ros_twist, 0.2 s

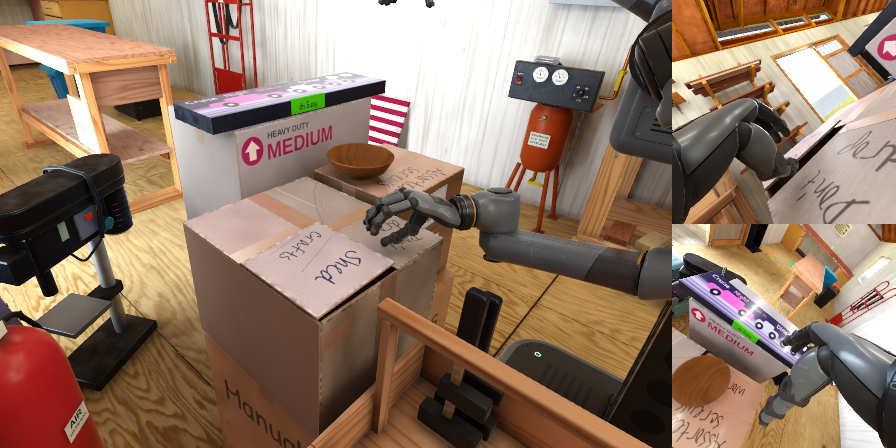R 602 73 1164, 0 0 -100, 100 0 0, 96, tips 17 -13 122, 29 106 124, 6 107 125, -18 107 121. L 382 410 804, 47 62 -62, -39 -49 -78, 35, tips 17 -21 124, 26 -73 125, 6 -73 125, -15 -73 121. Camera 0 955 1200, 58 -64 -50, -73 -68 2

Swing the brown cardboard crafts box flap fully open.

right_twist: {linear: {x: 0.000, y: 0.000, z: 0.000}, angular: {x: 0.00, y: 0.00, z: 0.00}}
right_gripper: {position: 0.096}
right_thumb: {thumb_x: 0.000, thumb_y: 0.000, thumb_z: 0.000}
right_index: {index_x: 0.000, index_y: 0.000, index_z: 0.000}
right_middle: {middle_x: 0.000, middle_y: 0.000, middle_z: 0.000}
right_ring: {ring_x: 0.000, ring_y: 0.000, ring_z: 0.000}
left_twist: {linear: {x: 0.024, y: 0.015, z: -0.012}, angular: {x: 0.00, y: 0.00, z: 0.00}}
left_gripper: {position: 0.035}
left_thumb: {thumb_x: 0.000, thumb_y: 0.000, thumb_z: 0.000}
left_index: {index_x: 0.000, index_y: 0.000, index_z: 0.000}
left_middle: {middle_x: 0.000, middle_y: 0.000, middle_z: 0.000}
left_ring: {ring_x: 0.000, ring_y: 0.000, ring_z: 0.000}
